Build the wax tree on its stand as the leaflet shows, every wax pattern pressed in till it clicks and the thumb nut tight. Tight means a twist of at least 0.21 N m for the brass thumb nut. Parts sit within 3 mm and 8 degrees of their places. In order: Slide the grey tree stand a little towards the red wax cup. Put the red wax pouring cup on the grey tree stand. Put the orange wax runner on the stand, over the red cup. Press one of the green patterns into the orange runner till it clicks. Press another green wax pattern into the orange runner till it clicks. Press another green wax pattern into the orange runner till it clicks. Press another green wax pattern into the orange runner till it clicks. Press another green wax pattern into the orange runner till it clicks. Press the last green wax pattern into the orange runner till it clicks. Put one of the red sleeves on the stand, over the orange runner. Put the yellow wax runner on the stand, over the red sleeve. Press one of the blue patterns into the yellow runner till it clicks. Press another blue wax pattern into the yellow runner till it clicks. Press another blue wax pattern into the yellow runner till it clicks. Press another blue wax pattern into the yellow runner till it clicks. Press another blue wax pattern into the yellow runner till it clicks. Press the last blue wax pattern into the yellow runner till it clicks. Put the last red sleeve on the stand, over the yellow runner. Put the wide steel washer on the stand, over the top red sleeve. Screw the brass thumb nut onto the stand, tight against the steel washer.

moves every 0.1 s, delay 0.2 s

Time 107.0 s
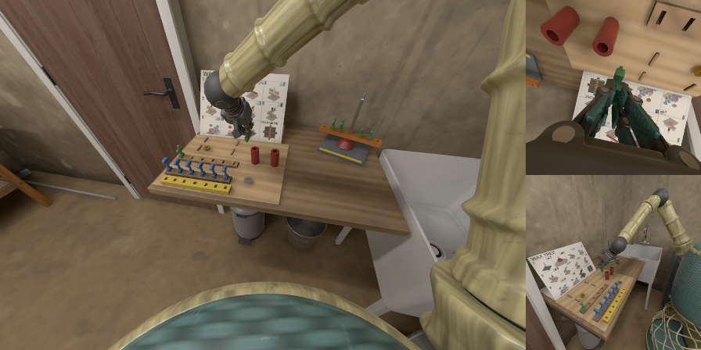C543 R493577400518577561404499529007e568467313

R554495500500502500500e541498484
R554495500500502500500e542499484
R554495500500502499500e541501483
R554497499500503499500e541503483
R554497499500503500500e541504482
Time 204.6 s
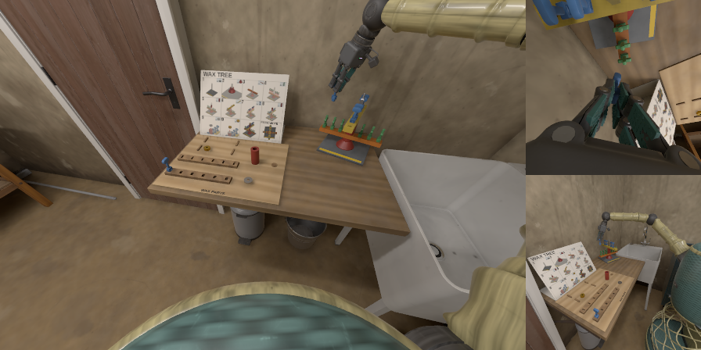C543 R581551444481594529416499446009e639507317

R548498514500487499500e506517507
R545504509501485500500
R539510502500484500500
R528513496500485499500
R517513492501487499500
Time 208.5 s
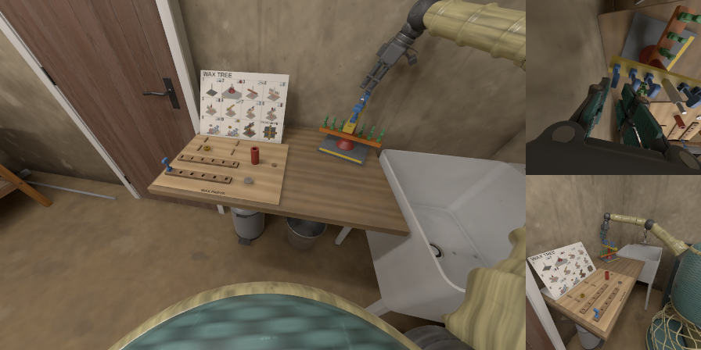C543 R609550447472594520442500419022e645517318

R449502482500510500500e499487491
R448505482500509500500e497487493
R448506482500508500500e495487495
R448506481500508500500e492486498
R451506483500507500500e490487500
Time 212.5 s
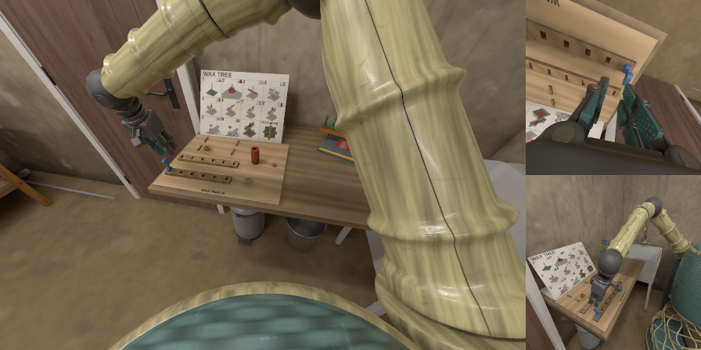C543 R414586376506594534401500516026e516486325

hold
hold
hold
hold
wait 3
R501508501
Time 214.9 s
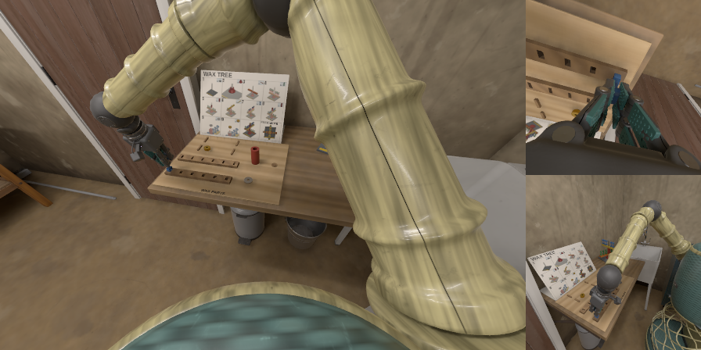C543 R413596377506594534402499518009e513490327

R515476501500494500500
R529476503500491500500e539486503
R542479506499489500500e551486506
R550483507499489499500e557487504
R552486506500489499500e558489503
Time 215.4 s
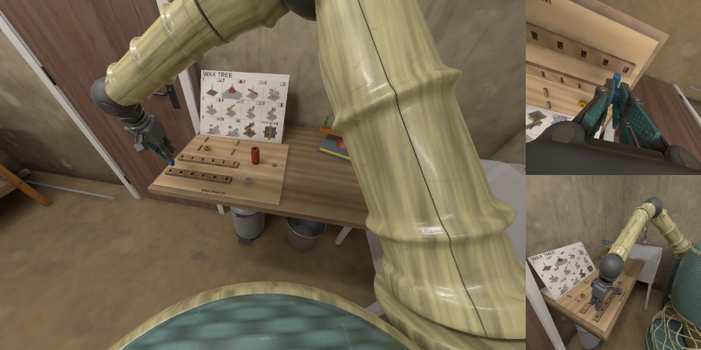C543 R421586378502594535400499508009e529483327

R551487505500490500500e559492501
R552486506500491500500e558494499
R552486507499491499500e558497498
R552485507499491499500e558499497
R552486506500492499500e558502495
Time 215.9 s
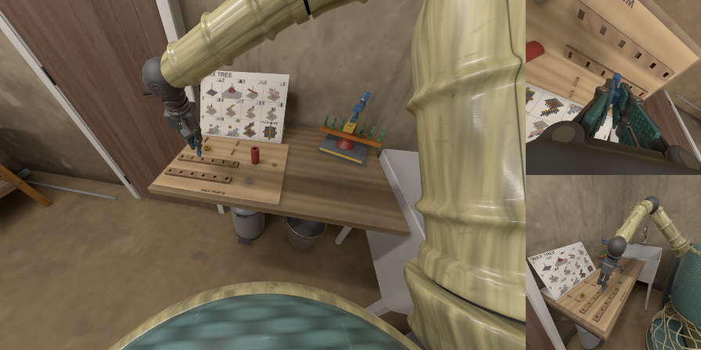C543 R450578381495593535401499488009e562478328

R552486506500492500500e558504492
R552486506500492500500e557506490
R552485506499493499500e557509489
R551486506499493499500e554512489
R551487507500493499500e553513487
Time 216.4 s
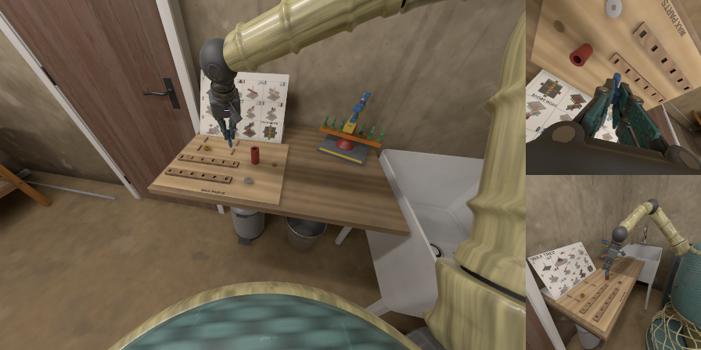C543 R479570385489593534404499472009e595481323

R552487507500493500500e552515485
R552487506500492500500e551517483
R552487507500492499500e548519483
R551487507500493499500e545521483
R551488506499493499500e544522482
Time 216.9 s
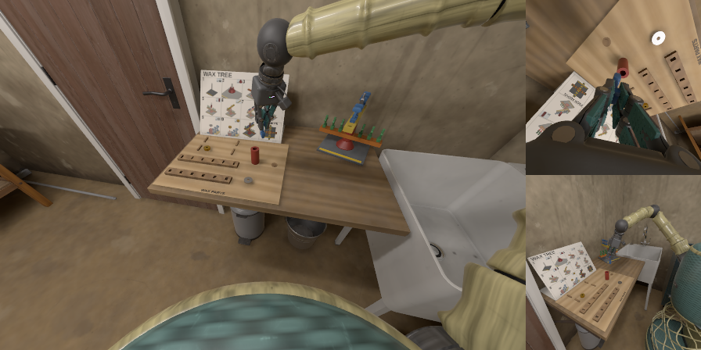C543 R507563389484593532409499458009e624490315

R552489506500492499500e541523481
R553489507500491500500e539524480
R553490507500490500500e536525481
R553491508500490499500e533526482
R552493508500490499500e530527483
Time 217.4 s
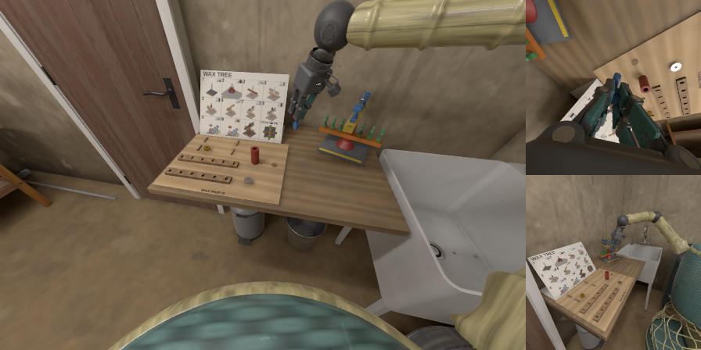C543 R537556393479593529417499444009e647504304

R552495508500489499500e528527484
R553499507500487499500e525527485
R552502508500486499500e522526486
R546504507500486500500e518523489
R537505506500488500500e513519493
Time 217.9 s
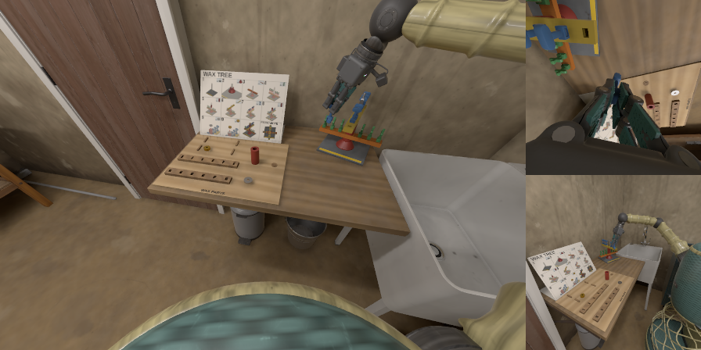C543 R566554397474593524432500427009e663519295

R525505504500492499500
R515504503500495499500
R506501501
hold
hold
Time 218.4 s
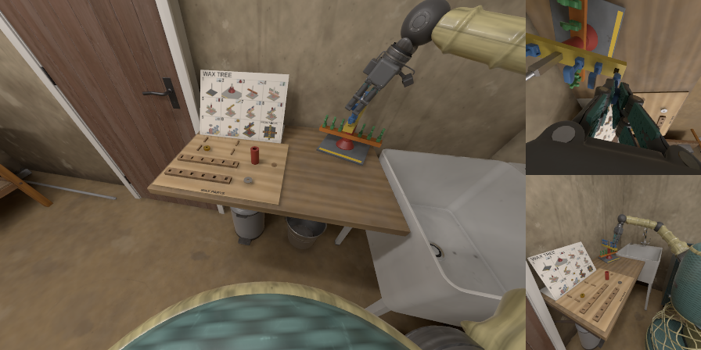C543 R582557400470593519445500416009e667526292

hold
hold
hold
R498499500500499500500
hold
hold
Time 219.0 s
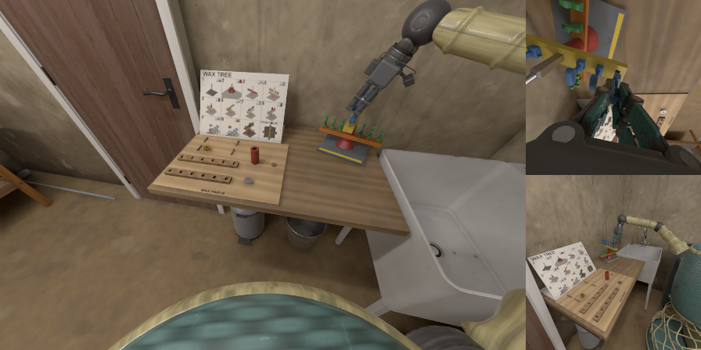C543 R582557400470593519446500416009e667526292

hold
R500502500
R500505500499500500500
R499507500
R499508500
R500509499
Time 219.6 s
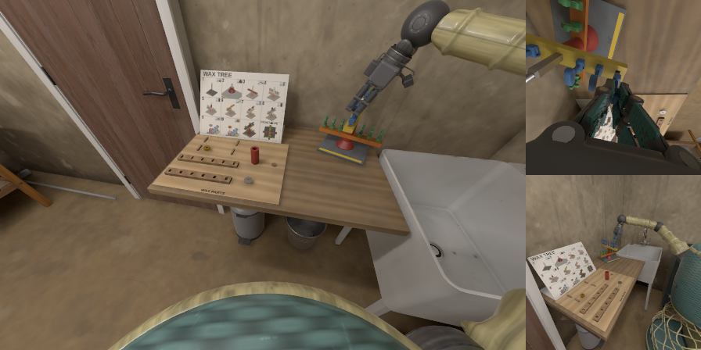C543 R582558400470594519446499416009e667526293

R500509499
R500508500
R500506500
R500504499
R500504500
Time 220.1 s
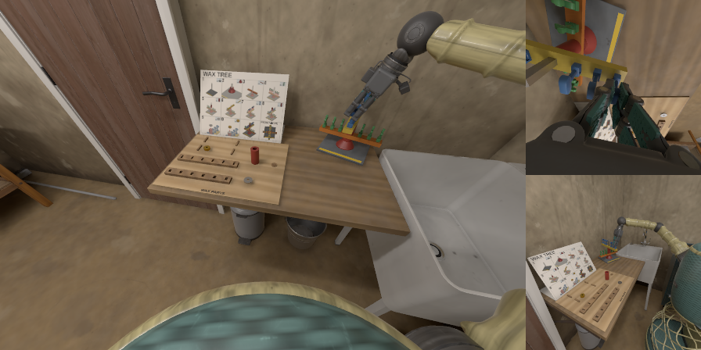C543 R582562400470594519446500416009e668527292

hold
hold
R500499500
R500496500499500500514
R499496500499500500513
hold
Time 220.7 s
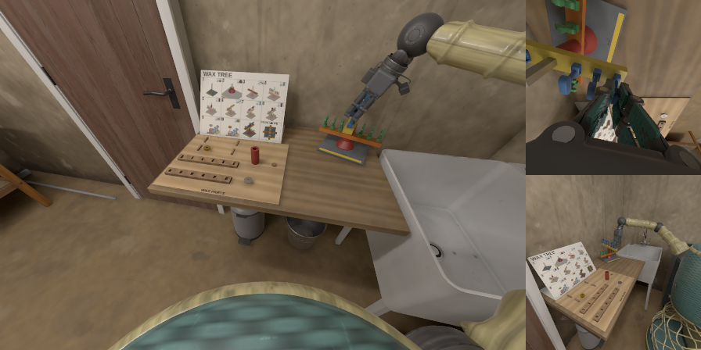C543 R582562400470594519446500416009e668527292

hold
hold
hold
hold
hold
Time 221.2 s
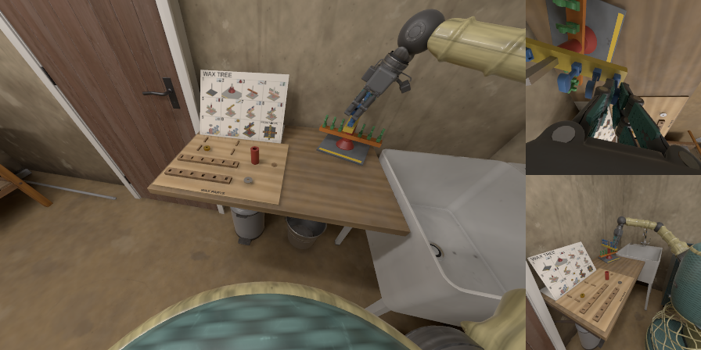C543 R582561400470594518446499416022e668527293

R500498499
R500489500
R499479500
R496473499501500500500e496493502
R491474499501500501500
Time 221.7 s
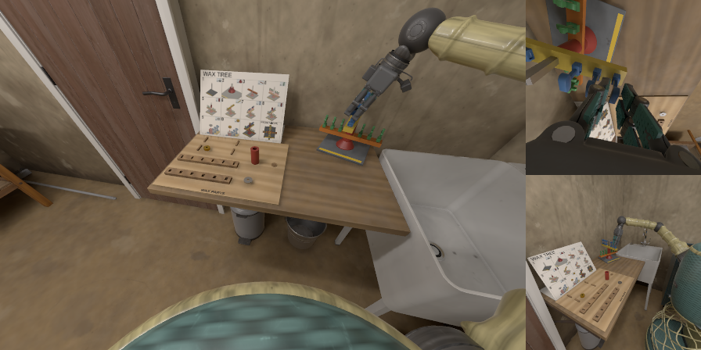C543 R582558400470594518446499416022e667525292

R478484499502498503500
R462496499503497504530
R452507498503497504500
R449514496503497505500e491498514
R449519495503497505500e491500516
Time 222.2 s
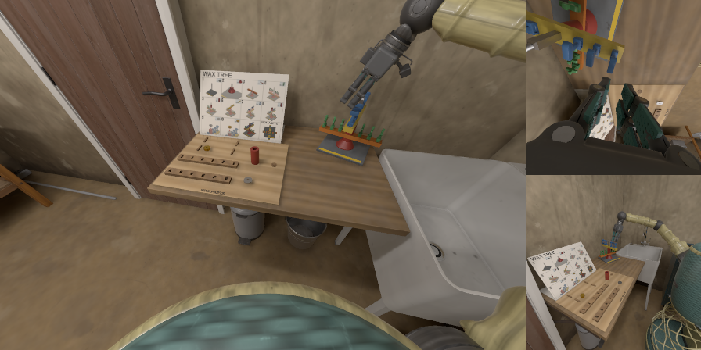C543 R570550399466592521448500414030e663521296

R450522495502498505500e490499517
R450523495502498505500e488498517
R450524495503498504500e486498519
R451524495503498504500
R450525495502497505500
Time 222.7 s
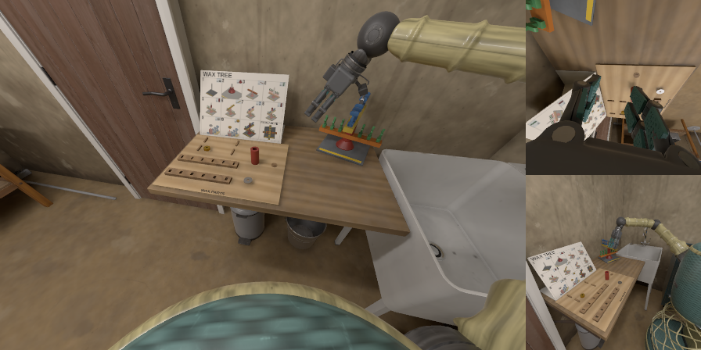C543 R542561397458588523452500412052e656519306

R450525495502497505500
R451524495503497505500e480499523
R450524494503497506500e480502525
R452524495503497506500e479502524
R457521495503497506500e482503521
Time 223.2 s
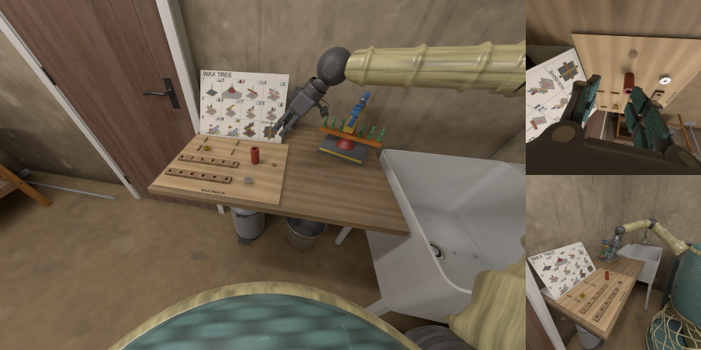C543 R515575394450583524457500410052e645517319

R464518495503497506500
R475512497502497506500
R485507498501498504500
R493503499
R497501499501500501500
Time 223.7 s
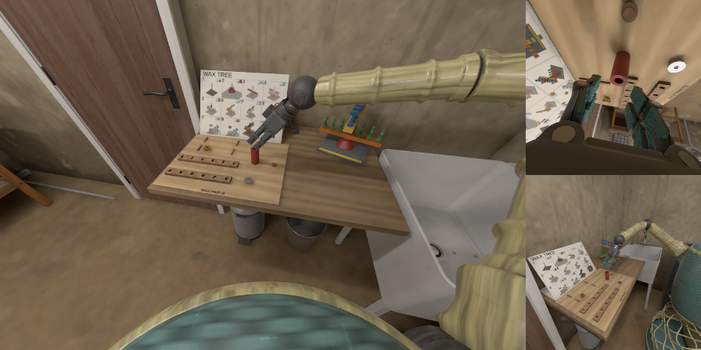C543 R496584392441577524462500408052e637518327

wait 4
R500500500
hold
hold
R500500500
hold
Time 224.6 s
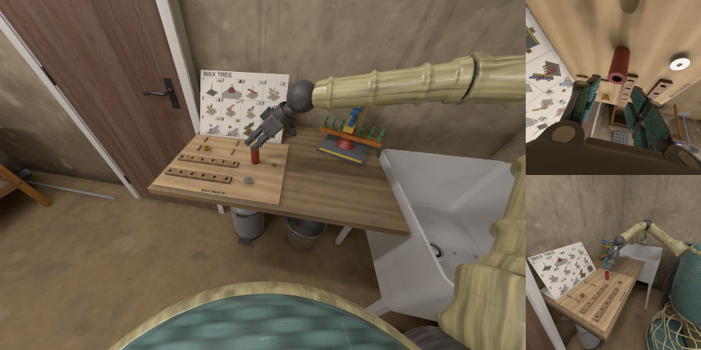C543 R495585392440576525462500407052e637518327

hold
R498506501
R496512502
R495514502
R496512501
R497509501
R498506501
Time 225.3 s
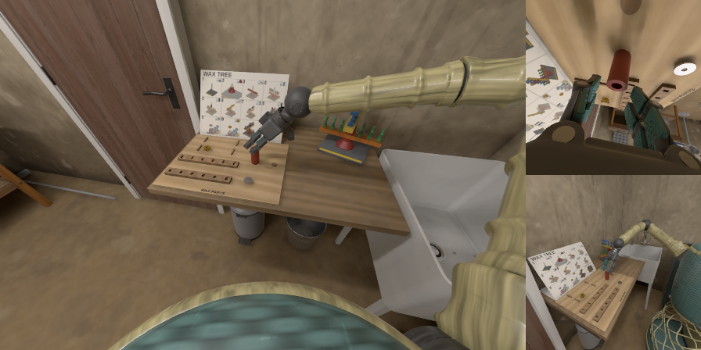C543 R494591392440576525462500407052e635519329

hold
hold
R499500500500500500460
R499500500500500500460
R500500500500500500460
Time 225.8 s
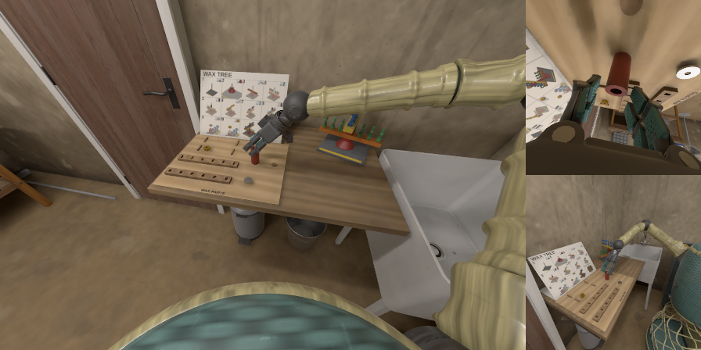C543 R493592393440576525462500407051e634519330

R500500499500500499466
hold
hold
hold
hold
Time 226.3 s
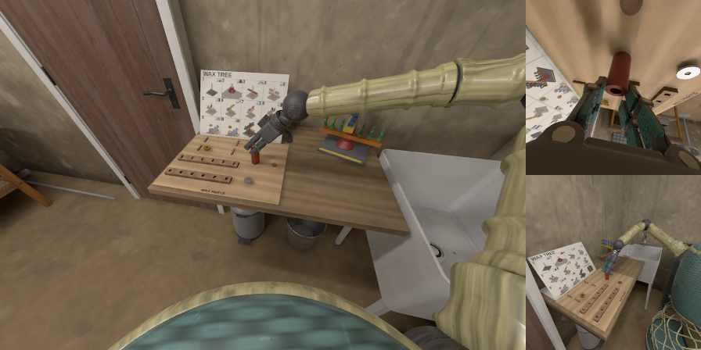C543 R493592393440576525462501407032e633519330

hold
R500490500e503502499
R501479500
R507470502
R515466505500501500500
R528465509500502500500e521502482
R538468511500503500500e526507479
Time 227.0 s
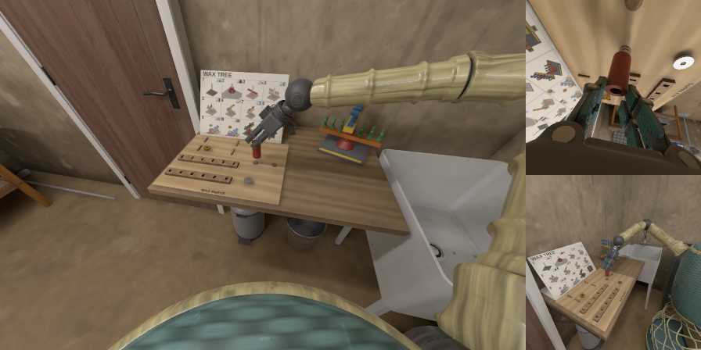C543 R497581394441576525461501408032e637517326

R542471512500503501500e526508478
R542471513500502500500e523507479
R542471513500502499500e521507480
R541471513500502499500e519506481
R542469513500502500500e517505482
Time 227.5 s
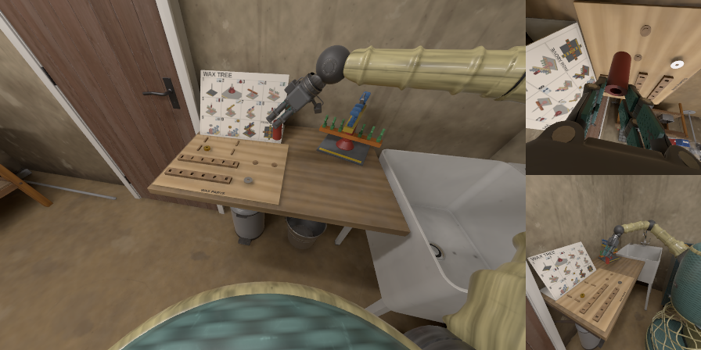C543 R519564400442576528457500410032e651521315

R542470512500502500500e515504483
R542471513500502500500e513504485
R543472513500502500500e511504486
R543473513500502499500e509504488
R544474514500503499500e508503489
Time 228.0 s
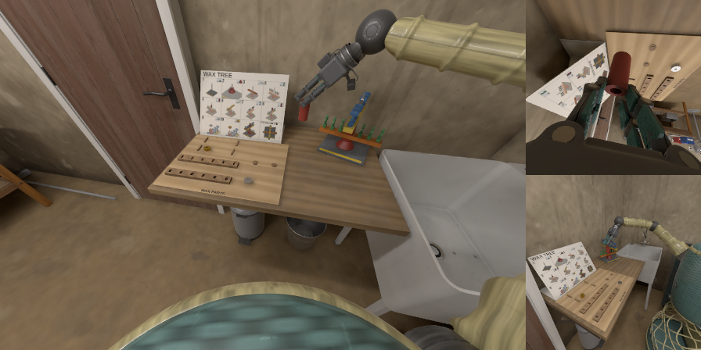C543 R543548407442576530454500411032e659524305

R545476514e507502491
R546478514500502500500e507503492
R547480515500503500500e506503493
R547482515500503499500e504503495
R547486514500503499500
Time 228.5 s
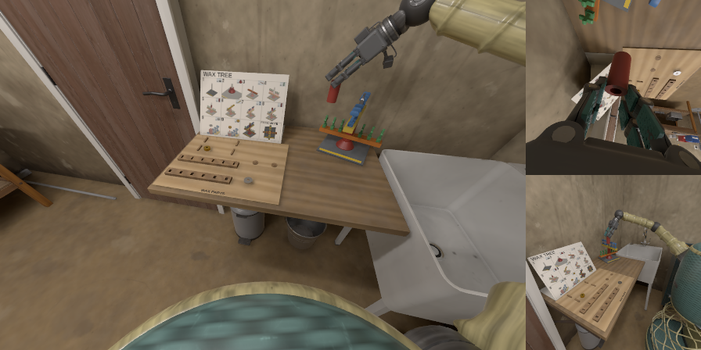C543 R568535415443576532450500413032e663527300

R548489515500503500500
R543494514500503500500
R536499512500503499500
R524501507
R514500504
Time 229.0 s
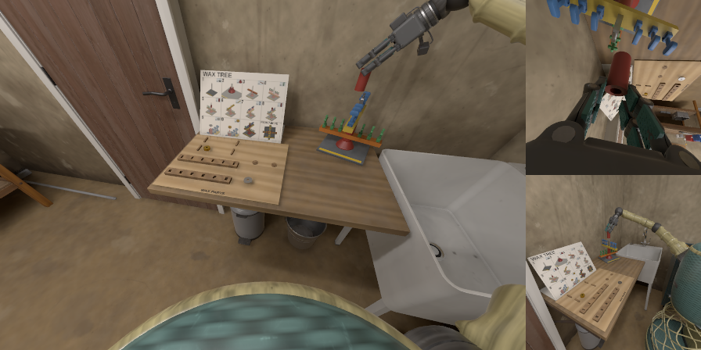C543 R593530423445576535446499416032e665528298

R506500502501501500500
R500500501500501500500
hold
hold
R499500499
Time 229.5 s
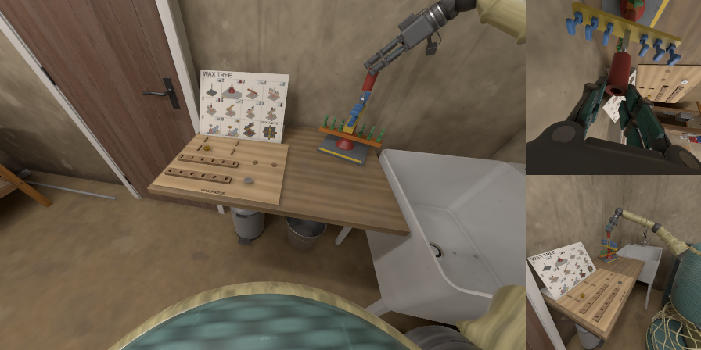C543 R597531424446576535445500416032e666529297

hold
R499502500
R499508500501500500500
R499513499e505511499
R500515499e505511498
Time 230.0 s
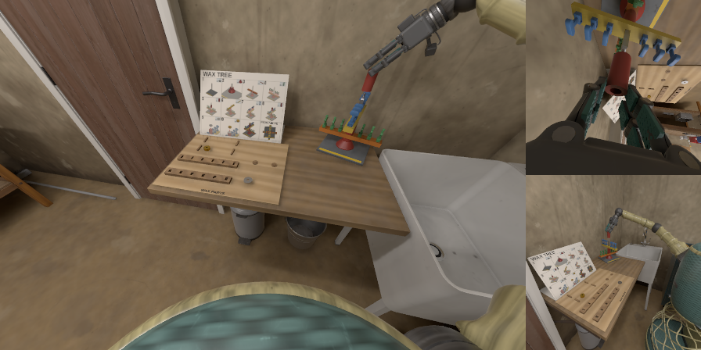C543 R597532424446576536445500416032e666529297

R499516500
R499515500
R499520499
R499529499
R500531500
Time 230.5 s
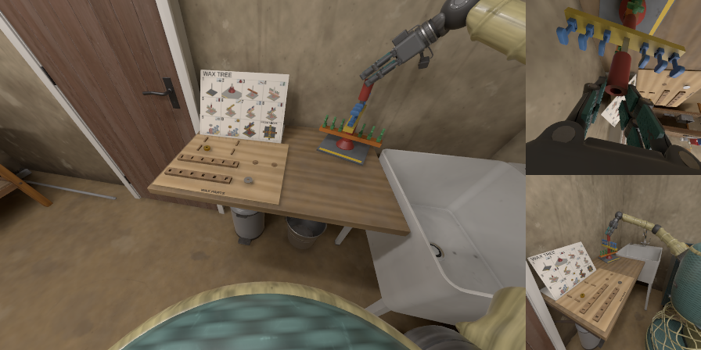C543 R597542424446576536445500416032e669534296

R500525500
R499517499
R499509499
R499505500500500500500
hold
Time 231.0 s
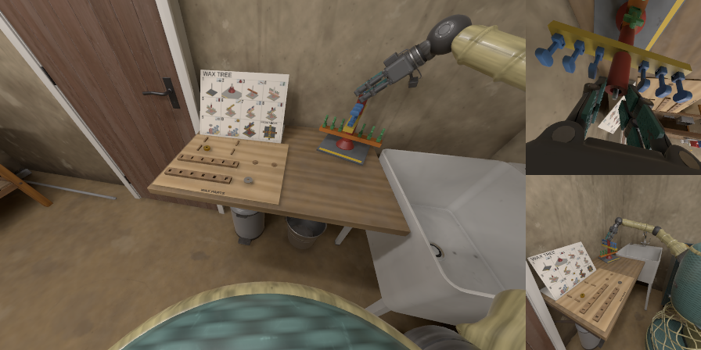C543 R597554424446576536445500416032e671538294

hold
R499500499500500500515
R499500499500500500509
hold
R499500500
R500498500
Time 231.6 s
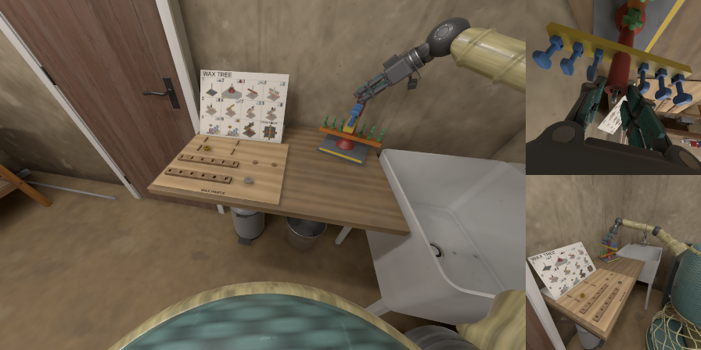C543 R597555424445576536445500416042e671538294

R505491496
R509484492
R510479488499502498500e503499493
R505478485498505496500
R487482479496509494500
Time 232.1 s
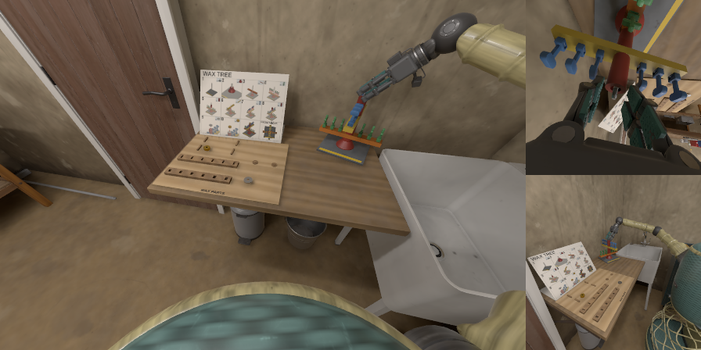C543 R600550422446576536445500417041e672538292

R470487475494512493500
R458496475493512493500
R451505478493511493505
R450512480494510494500e488481510
R452517482495509495500e487484513
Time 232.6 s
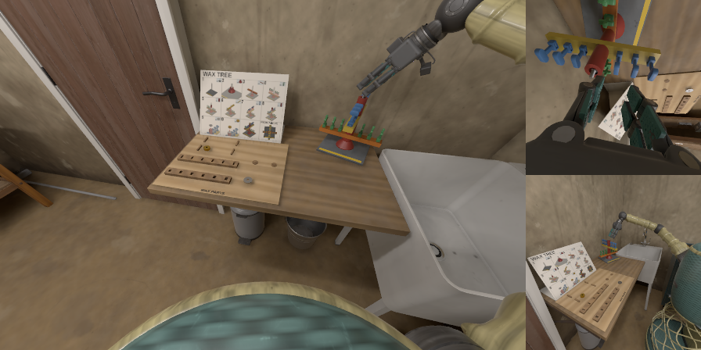C543 R587544410462584538430500429041e669528291

R453520483495507496500
R453521483495507497500
R453522482495507497500
R455523481495507497500e480482518
R456524480495506498500e479484519
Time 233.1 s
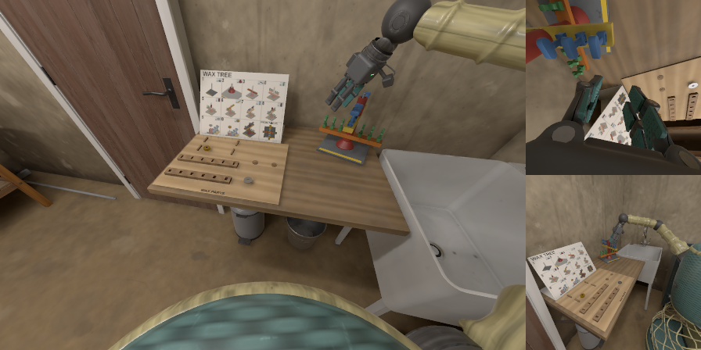C543 R561555400475591535419501441046e660517298

R457525480495506498500e477483519
R457526479495507498500e474482520
R458526479495507497500e471482521
R458526478495507497500e468482523
R457526478495507498500
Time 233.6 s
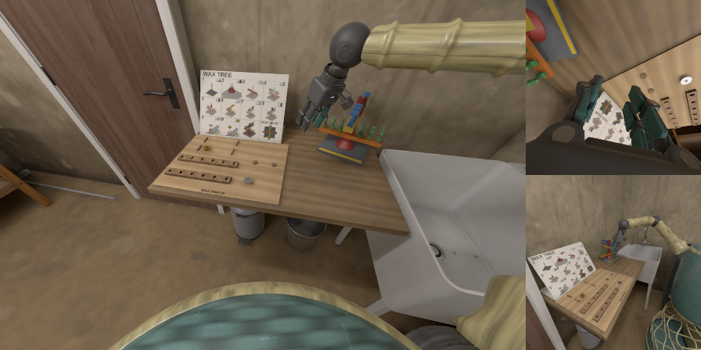C543 R538569389485595529412500453046e646507309

R457526479495507498500
R458526479494508498500e460486525
R458526479493509498500e457489527
R458527479492510498500e454490526
R457526479491511499500e452492526
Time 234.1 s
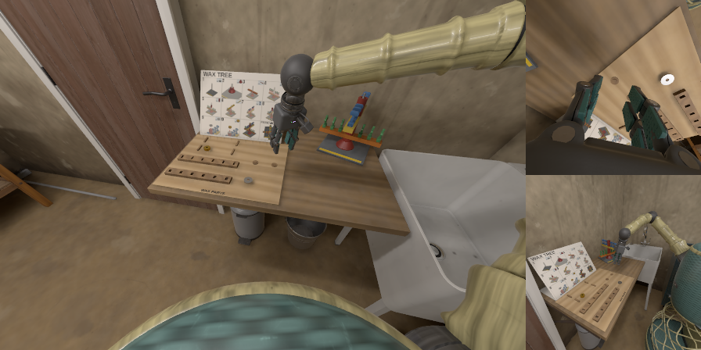C543 R514584377493598521406501466046e624498323

R459525480491512499500e454497525
R464522482491511499500e459500522
R471518485492510499500e467503518
R481511490494507500500
R489507494496504500500
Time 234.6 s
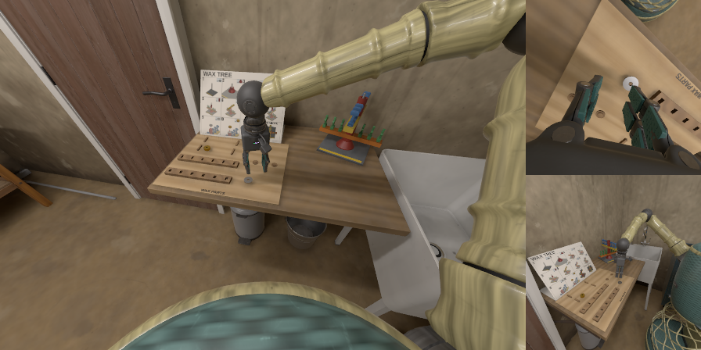C543 R493597366500600505401501487046e600496335

R496503497498502500500
R498501499
hold
hold
R501505500500500501500
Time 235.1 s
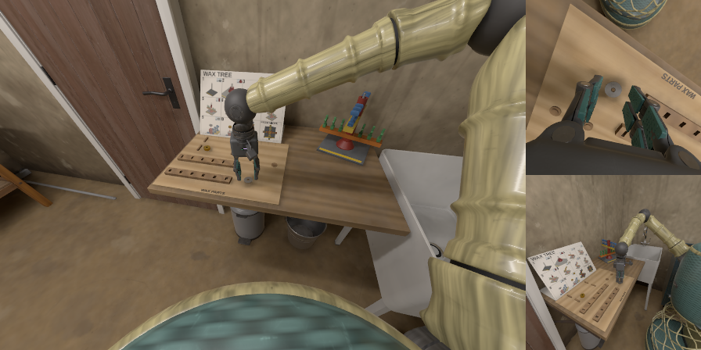C543 R489600364501600500400501493046e596497337

R501510500
R500512500
R500510500
R500508500
R500505500
